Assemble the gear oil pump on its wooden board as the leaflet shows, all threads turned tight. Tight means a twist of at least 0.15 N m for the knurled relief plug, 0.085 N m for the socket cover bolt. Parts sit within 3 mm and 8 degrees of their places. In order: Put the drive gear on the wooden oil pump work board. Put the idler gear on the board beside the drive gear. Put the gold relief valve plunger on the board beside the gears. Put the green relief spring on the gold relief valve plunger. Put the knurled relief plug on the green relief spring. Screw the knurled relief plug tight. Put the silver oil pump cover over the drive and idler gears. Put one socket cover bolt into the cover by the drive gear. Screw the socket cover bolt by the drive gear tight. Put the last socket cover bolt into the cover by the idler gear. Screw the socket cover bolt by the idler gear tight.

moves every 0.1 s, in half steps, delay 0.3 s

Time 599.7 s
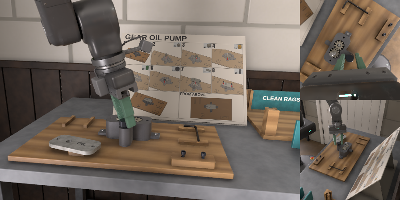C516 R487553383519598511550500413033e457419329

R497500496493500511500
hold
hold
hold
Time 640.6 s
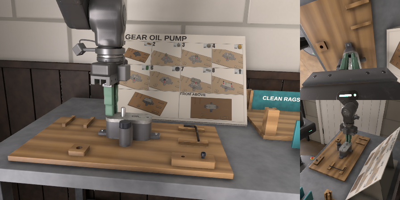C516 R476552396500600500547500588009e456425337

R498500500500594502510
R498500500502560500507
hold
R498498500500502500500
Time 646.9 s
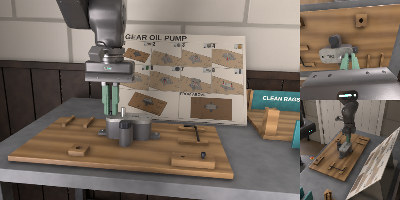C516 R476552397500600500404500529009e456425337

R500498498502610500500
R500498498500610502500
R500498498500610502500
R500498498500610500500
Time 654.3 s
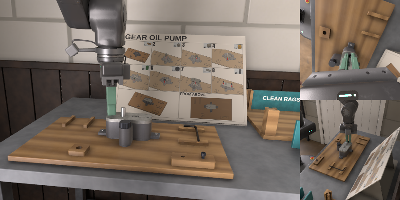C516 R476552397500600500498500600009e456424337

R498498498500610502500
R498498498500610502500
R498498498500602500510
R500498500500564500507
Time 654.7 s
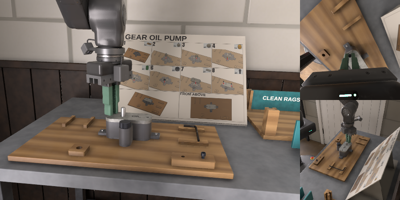C516 R476552396500600500573500568009e456425337

hold
hold
R500498500502500500500
hold
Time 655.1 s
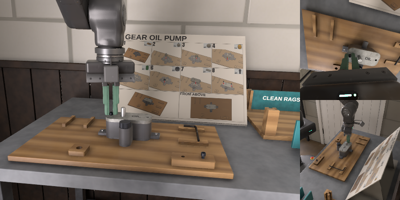C516 R476552396500600500599500515009e456425337

hold
hold
R500498498500454500500
R500498498500408500500
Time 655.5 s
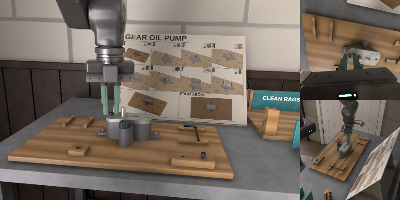C516 R476552397500600501599500515016e456425337

R500498498500392500500
R500498498500390500500
R500498498500388500500
R500498498500390500500
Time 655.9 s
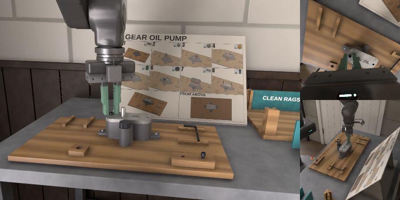C516 R476552397500600500583500556016e456424337

R500500498500390500500
R500500498500390500500
R500498498500390500500
R500498498500390500500
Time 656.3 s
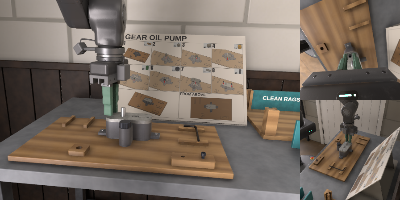C516 R476552397500600500514500599016e456425337

R502498498500390500500
R502500498500390500500
R500498498500390500500
R500498498502390500500
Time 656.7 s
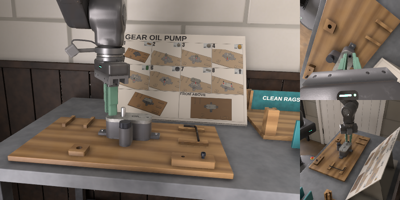C516 R476552397500600500435500576016e456425337

R500498498502390500500
R500500498500390500500
R500498498500390500500
R500498498500390500500
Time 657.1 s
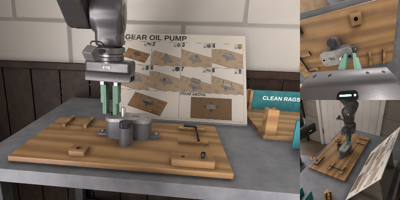C516 R476552397500600500400500503016e456424337

R502498498502390498500
R500500498502390498500
R500498498500390500500
R500498498500390500500
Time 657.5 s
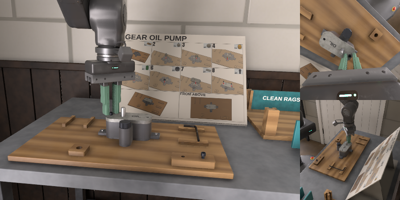C516 R476552397499600500431500428016e456424337

R500498498500390500500
R500498498500390500500
R500500498500390500500
R502500498502390500500
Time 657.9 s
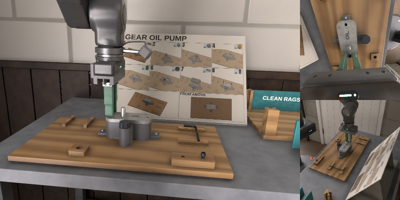C516 R476552397500600500507500400016e456424337

R500498498502390500500
R500498498500398500500
R500498498500436500500
R502498500500478500500
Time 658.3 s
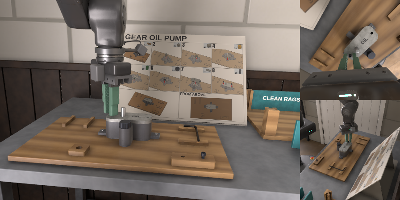C516 R476552397500600500579500439016e456424337

R502498498
R500500498500500500484
hold
hold
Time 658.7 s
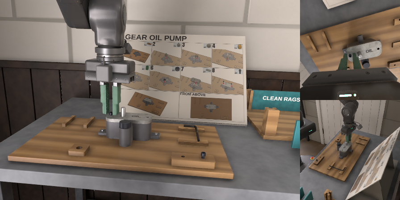C516 R476552397500600500596500473016e456425337

hold
hold
hold
R500498498500508500500
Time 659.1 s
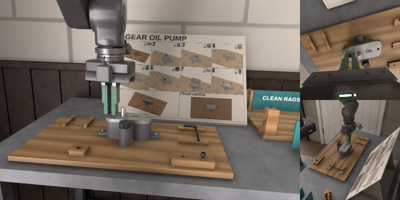C516 R476552397500600500596500473009e456425337

R500498498500546500500
R500498498500588500500
R500498498500606500500
R500498498500610500500
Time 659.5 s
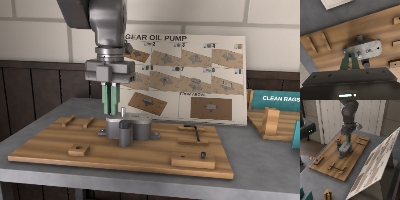C516 R476552397500600500591500459009e456425337

R500498498500610500500
R500498498500610500500
R500498498500610500500
R500498498500610500500
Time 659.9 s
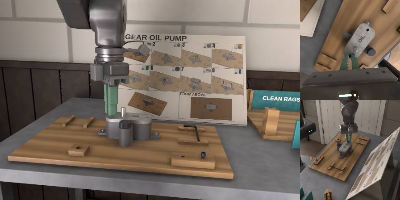C516 R476552397500600500532500405009e456425337

R500498498500610500500
R500498498500610500500
R500498498500610500500
R500498498500610500500
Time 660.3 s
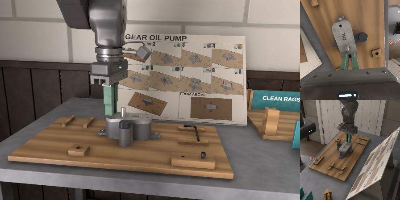C516 R476552397500600500451500413009e456425337

R500498498500610500500
R500498498500610502500
R500498498500610502500
R500498498500610500500
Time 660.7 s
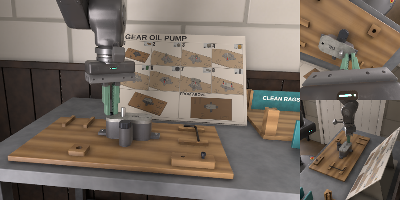C516 R476552397500600500403500478009e456425337

R500498498500610500500
R500498498500610500500
R500498498500610500500
R500496498500610500500
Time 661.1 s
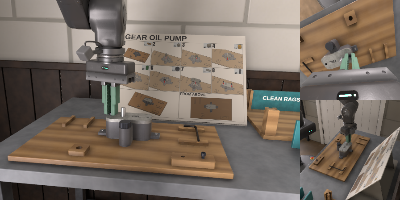C516 R476552397500600500418500557009e456425337

R500496498500610500500
R500496498500610500500
R500496498500610500500
R500496498500610500500
